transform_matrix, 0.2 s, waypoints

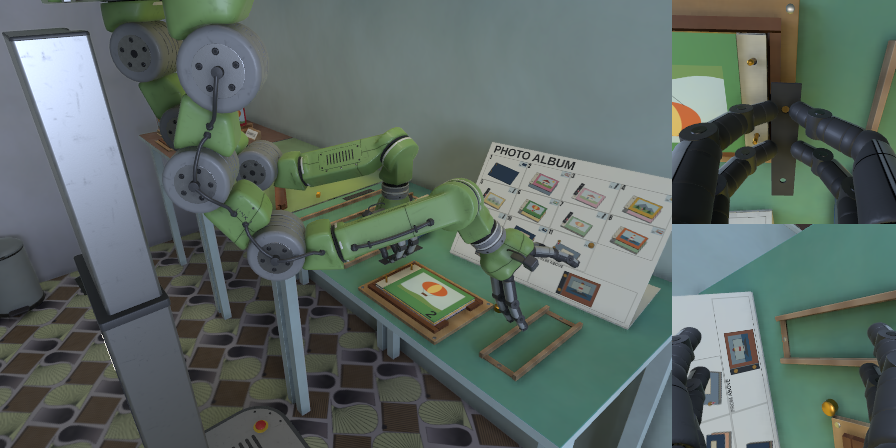R 507 -488 111, 56 -39 -73, -77 9 -63, 126, tips 18 -73 147, 18 74 147, -18 74 147, -18 -74 147. L 443 -161 67, 0 0 -100, 0 100 0, 8, tips 18 11 146, 18 -13 146, -18 -13 146, -18 14 147. Base. Camera -175 -826 611, 50 73 -46, 81 -59 -5
right matrix: -0.313 -0.768 0.558 0.507 -0.917 0.092 -0.388 -0.488 0.247 -0.633 -0.733 0.111; gripper: 0.126; thumb: 0.018 -0.073 0.147; index: 0.018 0.074 0.147; middle: -0.018 0.074 0.147; ring: -0.018 -0.074 0.147
left matrix: -1.000 0.002 -0.003 0.443 0.002 1.000 0.000 -0.161 0.003 0.000 -1.000 0.067; gripper: 0.008; thumb: 0.018 0.011 0.146; index: 0.018 -0.013 0.146; middle: -0.018 -0.013 0.146; ring: -0.018 0.014 0.147
base: 0.000 0.000 0.000

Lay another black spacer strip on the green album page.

right matrix: -0.313 -0.769 0.558 0.508 -0.917 0.092 -0.389 -0.487 0.248 -0.633 -0.734 0.111; middle: -0.018 0.073 0.147
left matrix: -1.000 0.004 -0.003 0.413 0.004 1.000 -0.001 -0.186 0.003 -0.001 -1.000 0.065; gripper: 0.000; thumb: 0.018 -0.003 0.139; index: 0.018 0.009 0.135; middle: -0.018 0.009 0.135; ring: -0.018 -0.009 0.136
base: 0.000 -0.001 0.000
